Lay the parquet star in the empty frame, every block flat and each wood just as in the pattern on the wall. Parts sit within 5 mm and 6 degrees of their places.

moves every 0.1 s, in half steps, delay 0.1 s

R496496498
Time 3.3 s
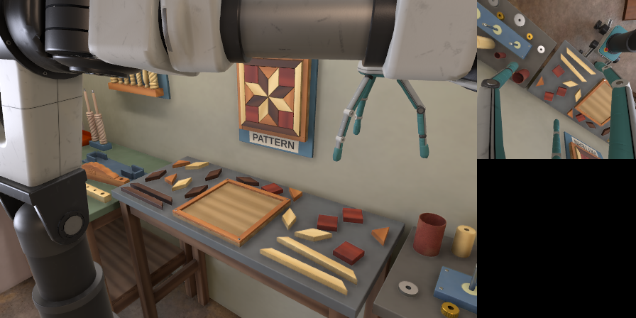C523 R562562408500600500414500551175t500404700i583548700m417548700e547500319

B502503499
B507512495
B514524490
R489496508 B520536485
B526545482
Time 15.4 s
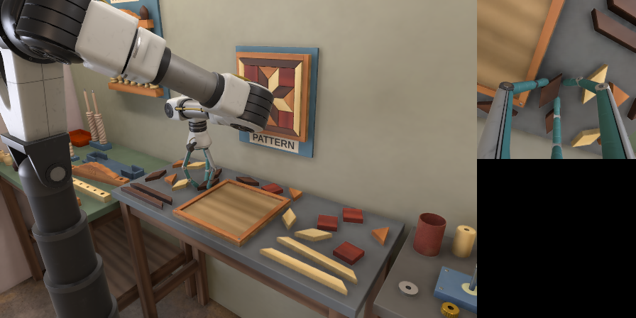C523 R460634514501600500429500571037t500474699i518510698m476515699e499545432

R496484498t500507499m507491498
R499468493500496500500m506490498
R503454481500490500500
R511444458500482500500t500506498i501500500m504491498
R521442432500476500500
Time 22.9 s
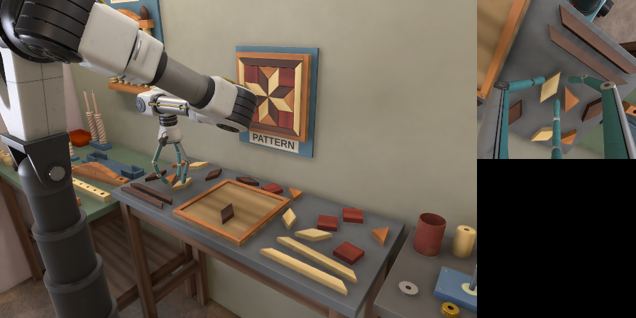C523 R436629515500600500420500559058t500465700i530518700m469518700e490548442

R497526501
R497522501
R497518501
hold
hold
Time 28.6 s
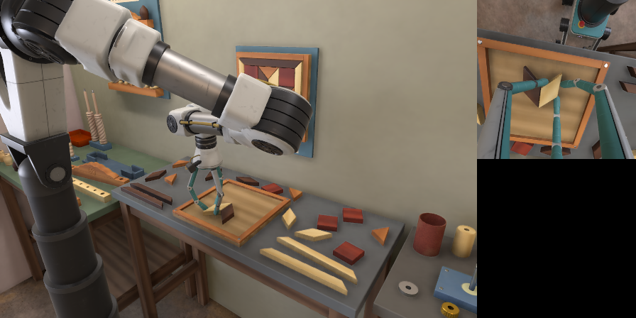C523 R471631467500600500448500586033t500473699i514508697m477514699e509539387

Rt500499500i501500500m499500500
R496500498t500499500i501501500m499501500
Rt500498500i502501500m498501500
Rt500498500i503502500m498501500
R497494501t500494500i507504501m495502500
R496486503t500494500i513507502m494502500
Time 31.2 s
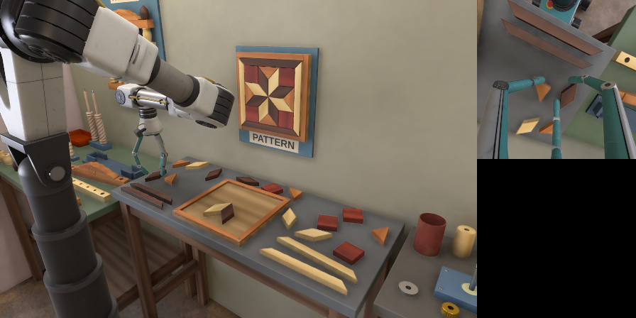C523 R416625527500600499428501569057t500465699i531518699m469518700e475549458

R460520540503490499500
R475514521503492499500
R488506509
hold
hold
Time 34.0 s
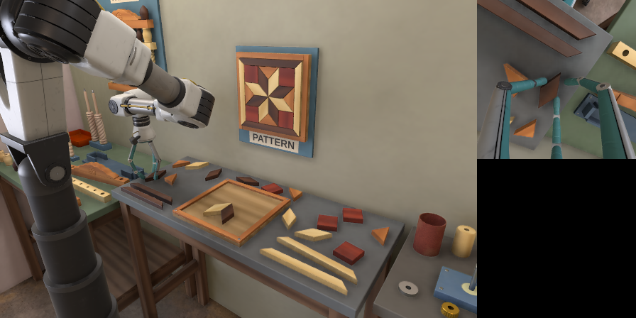C523 R408634536500600500423500564041t500471699i521513699m477514699e464551464

Rt500508498i494496498m508493498
Rm506491498
R497494501m506490498
R498486499500502500500
R503468495500510500500e515486501
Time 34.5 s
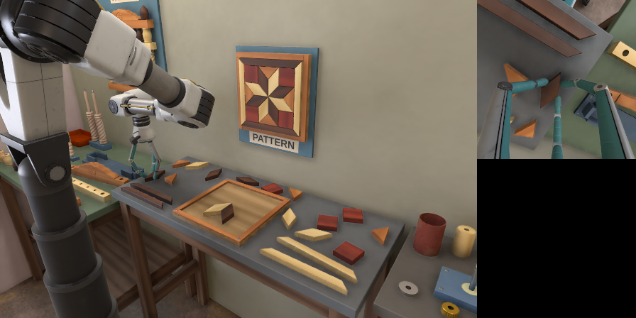C523 R408634536500600500423500564033t500473699i515508697m479515699e464551464

R512454486500518500500
R532444470500528500500
R554442452500536500500
R576454432500542500500
R593468418498544499500
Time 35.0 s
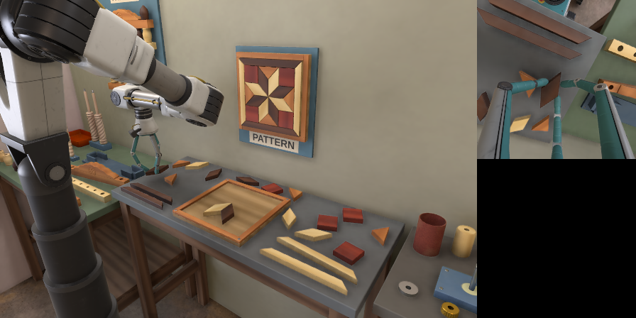C523 R413626531500600501434500575033t500473699i514508697m479515699e470550461

R603484408498546499500m506490498
R607492404498546499500
R609496400498546499500
R609496400500544500500e581500380
R608498402500544500500e576494378
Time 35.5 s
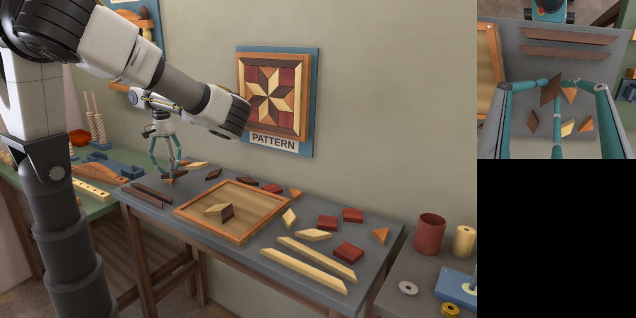C523 R433623513500600500460500591033t500473699i514508697m478514699e487552442

R608498402498544499500
R608498402498546499500
R608500402498546499500
R606502405498546499500
R600506409498546499500m506489497
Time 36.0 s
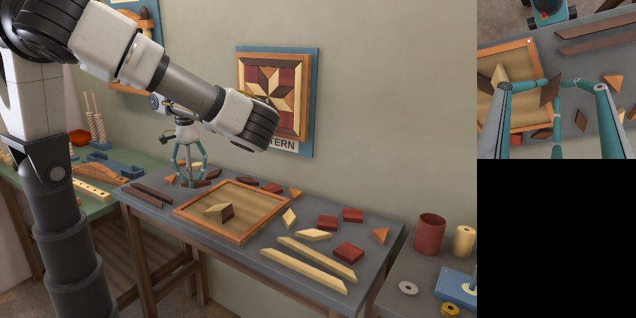C523 R455623494500600500489500599033t500473699i514508697m478514699e500551418

R584510425498546499500
R565514440498544499500
R541512463500536500500
R520508479500526500500
R508504490501516498500
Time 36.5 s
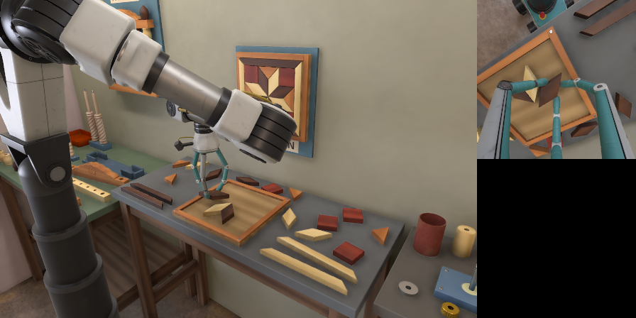C523 R469625482500600500517500599034t500473699i514508697m477513699e505548399

hold
R498500499
hold
hold
R497504501500502500500
R497510501
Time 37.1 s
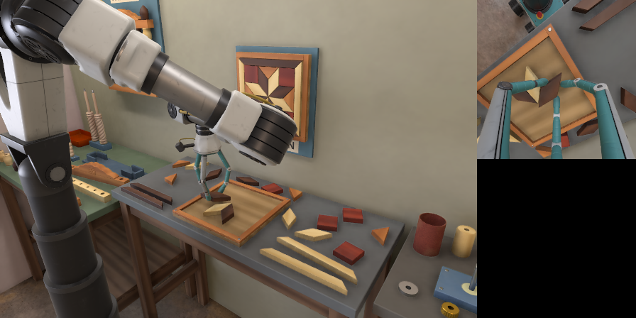C523 R470626481500600500522500597034t500473699i514508697m477513699e505549397

R497518501500504500500
R500520500
R501520498
R503516495500500500500e502496492
R503512495
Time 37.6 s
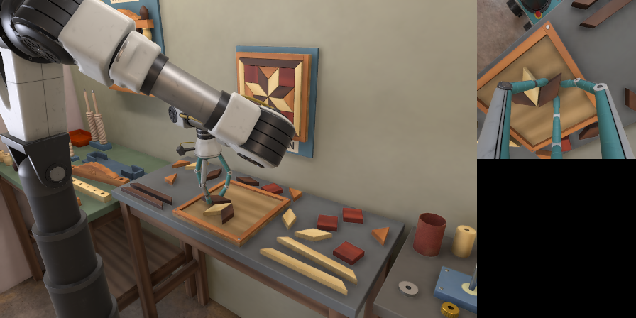C523 R470630481500600500524500597034t500473699i514508697m477513699e504550397

R502508496500498500500
hold
hold
hold
hold
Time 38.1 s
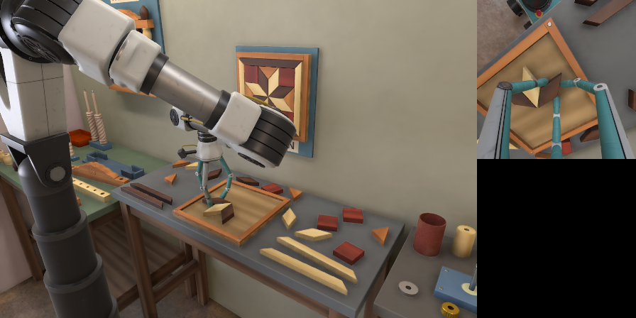C523 R471631480500600500523500597034t500473699i514508697m477513699e504549396

R496500498t500503500m504495499
Rt500501500m500500501
R496502498t500499500i501501500m499500500
Rt500499500i502501500m498501500
R497500501t500498499i503502500m498500499
R497498501t500497500i503502500m497501500
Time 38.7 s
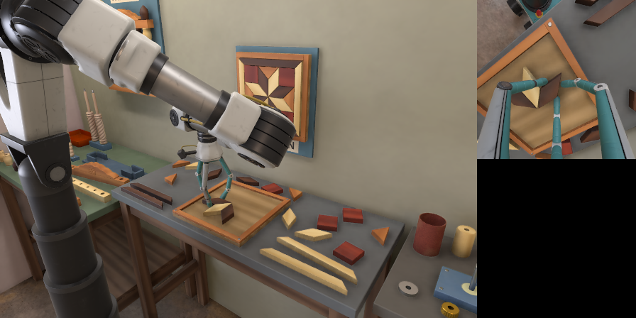C523 R471632480500600500523500597037t500471699i515509697m476515700e504550396

R497492501t500495500i510505501m496502500
R497484501500498500500i510506502
R496472507500494500500t500499500i509505502
R490460518500490500500
R483456543501484498500
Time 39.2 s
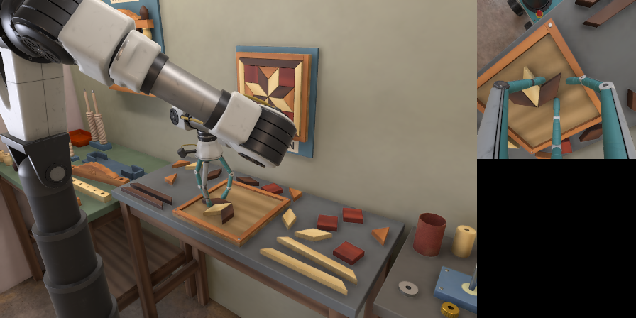C523 R471630480500600500522500598052t500466699i527515699m472517700e504549396

R474458568501480498500
R464470594501476498500
R457482616501474498500
R452492629501474498500
R451496635502474496500
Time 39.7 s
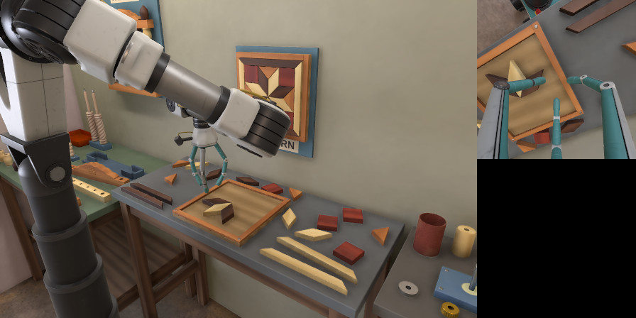C523 R467624494500600500509500600053t500467699i528516699m472517700e503549410

R448496636504474497500e455496628
R448496636504474497500e451490626
R450496637504474497500
R450498637504472497500
R448500636504472497500
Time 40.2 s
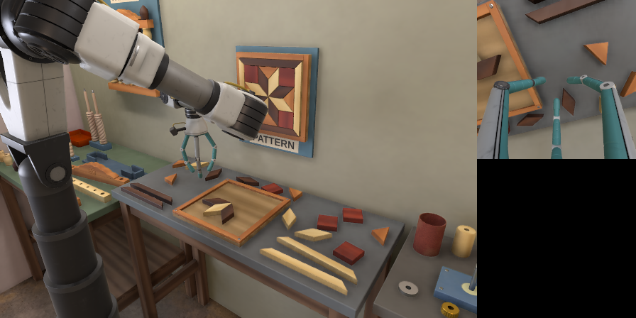C523 R458623520502600501492499600053t500467699i528516699m472517700e494549435

R449502634504472497500
R451510631502474496500
R453518623502474496500
R461522604502474496500
R469524581504474497500
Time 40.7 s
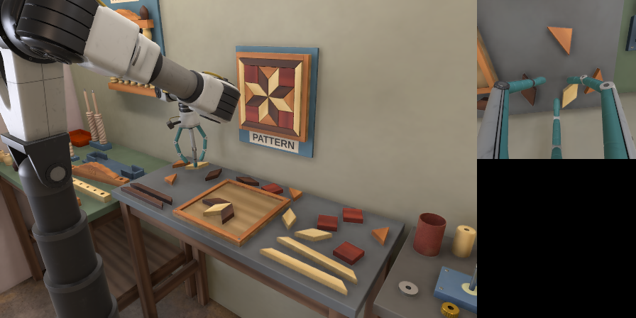C523 R449625546503600502474498597053t500467699i528516699m472517700e478545458

R480518553504480497500
R489512528503484499500
hold
R495502504
R497500501
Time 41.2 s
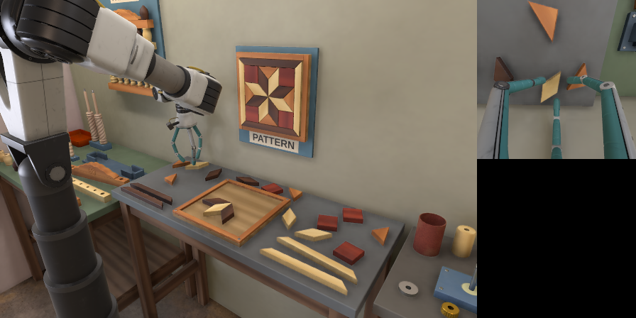C523 R445629557503600504461498592053t500467699i528516699m472517700e468544467

hold
hold
R498506499
R498514499
R497522501501502498500
R496526500
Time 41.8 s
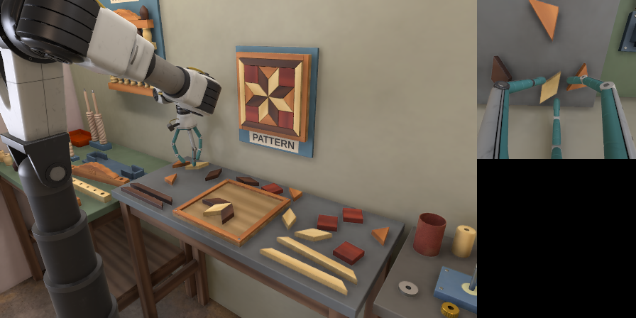C523 R445630557503600504461497592053t500467699i528516699m472517700e468544467

R496522500
R496518498
R498510499500500500500
hold
hold
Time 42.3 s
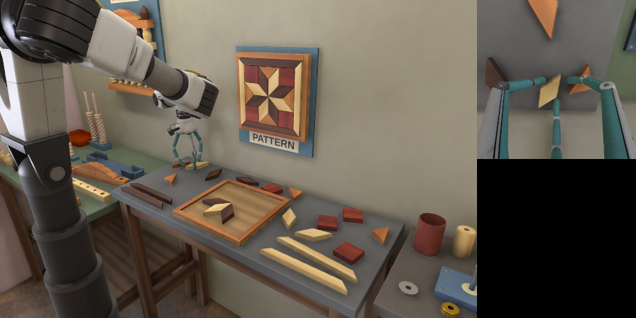C523 R445634557504600504461497592053t500467699i528516699m472517700e466546467

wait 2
Rt500504501i497498501m504497500
hold
Rt500504500i496498500m504497500
Rt500506500i495497500m504497500
Rt500505499i495497499m505497499
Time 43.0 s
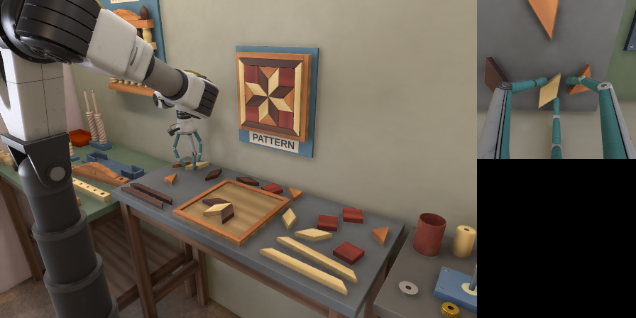C523 R445635557503600504461497592045t500471700i525514700m475514700e466546467

Rt500507498i491495497m509495497
R496494500m509494497
R496490500t500508498i494497498m510492497
R497476496500506500500m507490498e510486503
R503462490500514500500
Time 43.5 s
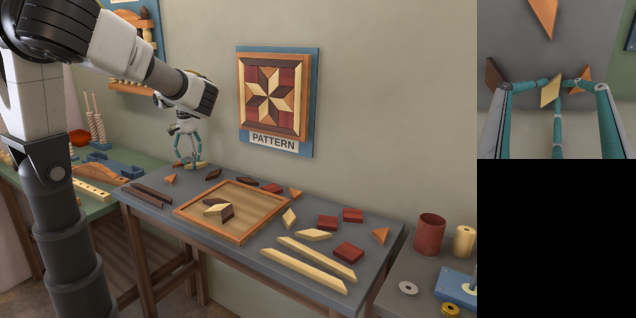C523 R445634557503600504461497592034t500474699i515509697m479516699e466546467

R510448478500526500500
R520442459499538502500
R532448438499546502500
R542462418499550502500
R547478405497552501500
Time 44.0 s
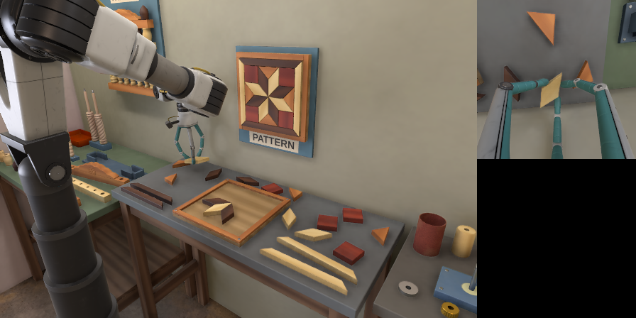C523 R448626552504600504478497597033t500474699i514508697m478515699e473544462

R551488398497552501500
R552492396497552501500e564524412
R553496395498552499500e560522407
R555496396498554499500e556520405
R553498395498554499500m507489498e548520403
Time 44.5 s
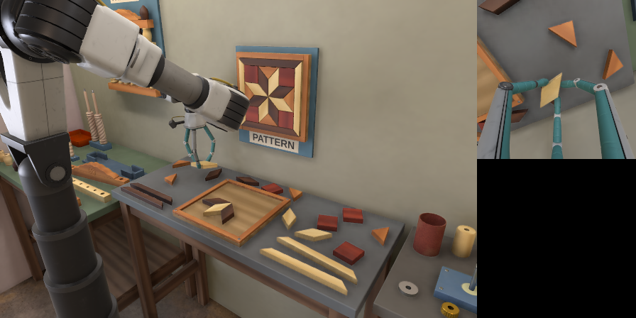C523 R458623533504600502512498599033t500474699i514508697m478515699e487549446

R553498395498554499500e545516401
R553498395498552499500
R553498395498552499500
R553498395498552499500
R552502396498552499500
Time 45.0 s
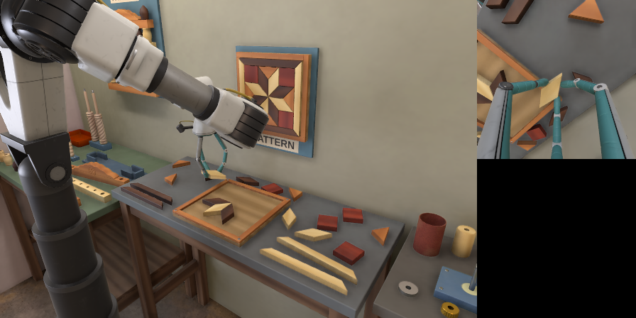C523 R469623513504600500546498589033t500474699i514508697m477515700e495553426

R549504402498552499500
R544508412498552499500
R535512428498552499500
R524512447499548497500
R515510469499538497500
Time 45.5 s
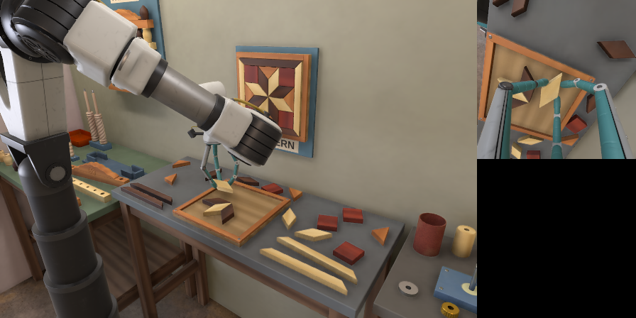C523 R478624494504600498574498567033t500474699i514508697m477515700e499554408

R506506485499526497500
hold
hold
hold
hold
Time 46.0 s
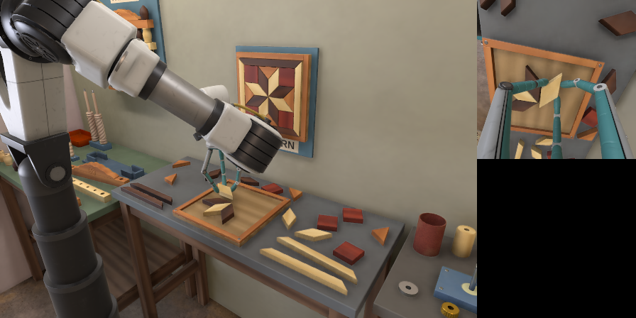C523 R480626490505600497585498553033t500474699i514508697m477515700e499556404

R496504500500502500500
R496512500500504500500e502500496
R496518500
R496520498500504500500
R498520495
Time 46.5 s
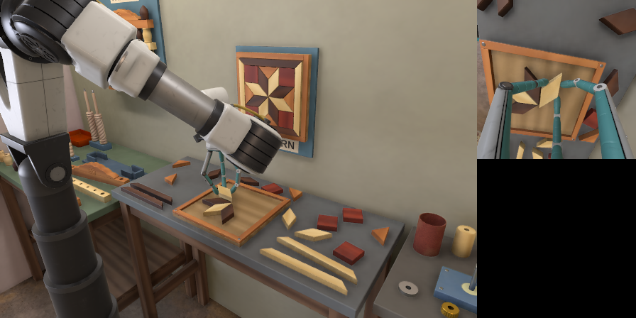C523 R480628490504600497586498551033t500474699i514508697m477515700e499556404

R497516494
R498512495
R497508496500498500500
hold
hold
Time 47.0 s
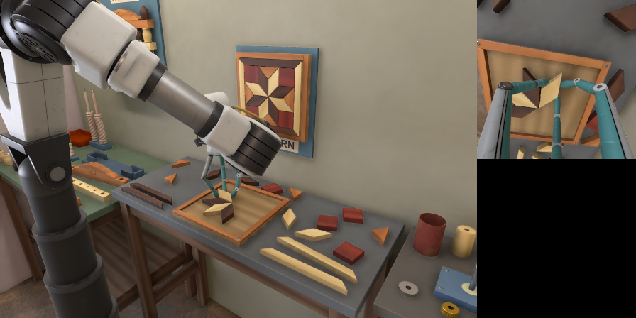C523 R480631490504600497586498551033t500474699i514508697m477515700e498557403

hold
hold
R498500499t500503499m504494498
Rt500501500m500500501
Rt500499500i501501500m499500500
R496500498t500499500i502501500m498501500
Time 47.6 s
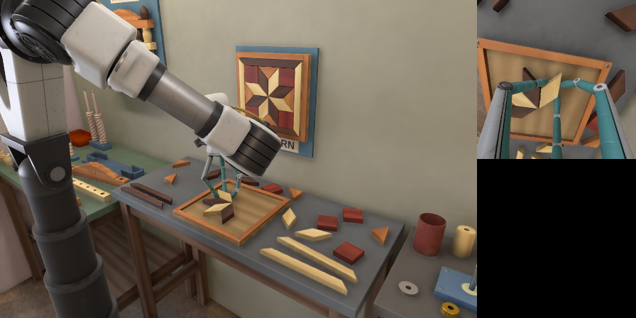C523 R480632489504600497586498551034t500473699i514508697m477515700e498557403

Rt500498500i503502500m498501499
Rt500497500i503502500m498501500
R497492501t500492500i512506502m494502500
R497486501t500494500i512507502
R497470505503510499500i510506502
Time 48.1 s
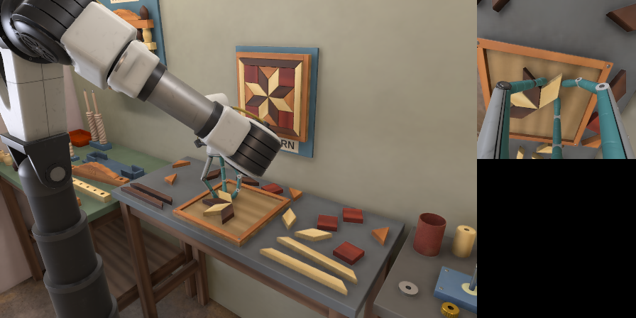C523 R480632489504600497586498551044t500469699i519511697m473517700e498557403

R495458513503520499500i505503501
R493454530505532498500m500499500
R490458547505542498500
R486470567505548498500
R484480583507552499500i501500500
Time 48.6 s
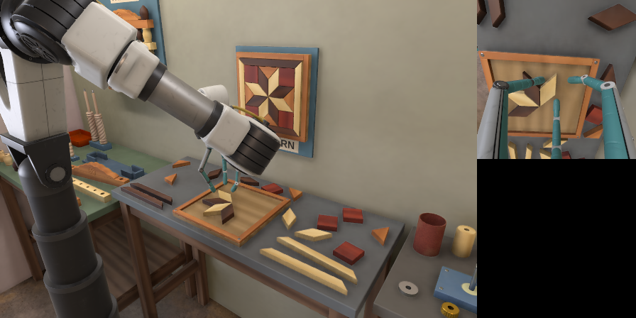C523 R480626493504600498592497539057t500465699i530517699m469518700e498557405

R481490592508554498500e467516573
R482494595510554499500
R482496595510554499500
R481498597510552499500
R479500596510552499500
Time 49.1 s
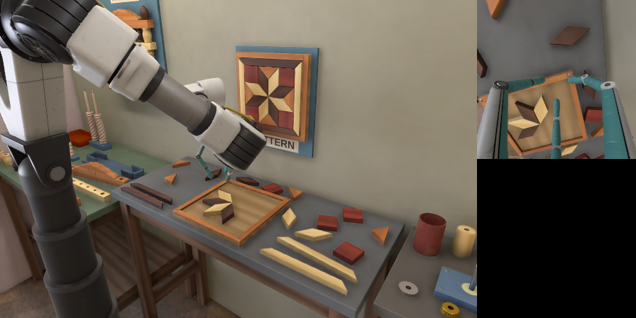C523 R477623510505600502600495505057t500465699i530517699m470518700e491561420

R481502597510552499500
R480510594511554501500
R482516588511554501500
R485522574511554501500
R487524557508550502500e462508541
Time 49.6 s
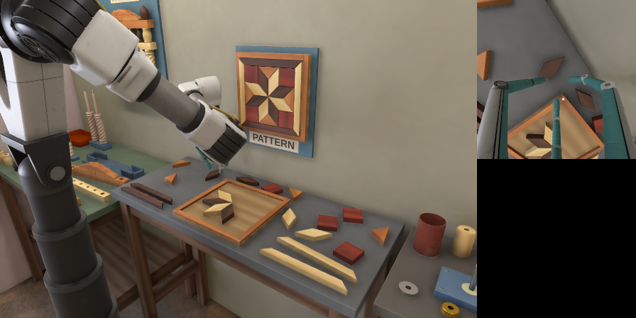C523 R474625529506600506595497469057t500465699i530517699m470518700e481563434

R491520536506542501500
R496512520504532500500
hold
hold
hold
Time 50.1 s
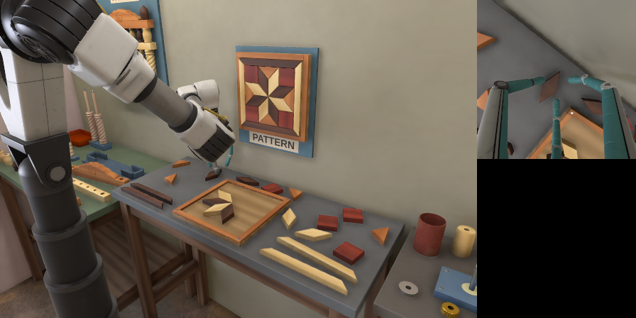C523 R473629537506599508583499445057t500465699i530517699m470518700e475565440

R498498499500502500500
hold
hold
R496506500
R496516500
R496524498
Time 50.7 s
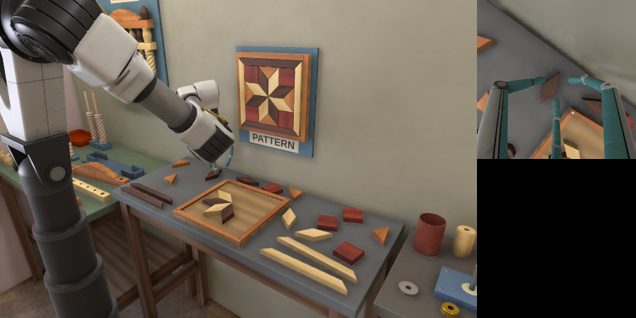C523 R473629537506599508582499443057t500465699i530517699m470518700e475565440

R498526499
R498522499
R497516501
hold
hold
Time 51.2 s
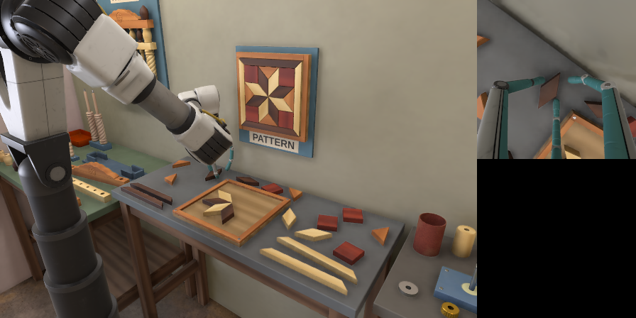C523 R473633537506599508582499443057t500465699i530517699m470518700e474566440

R496500498
hold
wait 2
Rt500502500i498499500m503498499
Rt500508500i493496500m508495499
Rt500510501i491495501m505497500
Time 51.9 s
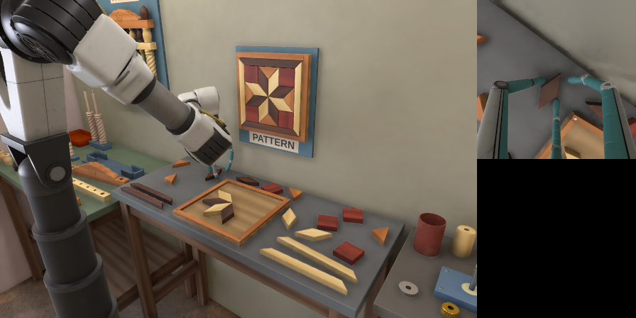C523 R473634537506599508582499443054t500466699i529517699m471517699e473566440

Rt500504500i496498500m504498500
Rm501500500
Rt500503498i496498498m507495498
Rt500507498i492495497m509494497
R497492501i492496498m508494498
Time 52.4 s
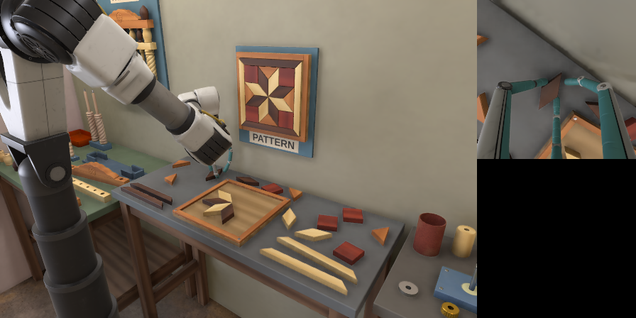C523 R473634537506599508582499443040t500472699i521512698m477515699e473566440

R498484499500498500500t500507499
R502468492500496500500m506492498
R506454481500492500500
R517444457500486500500m506491498
R529442429500482500500e555492437
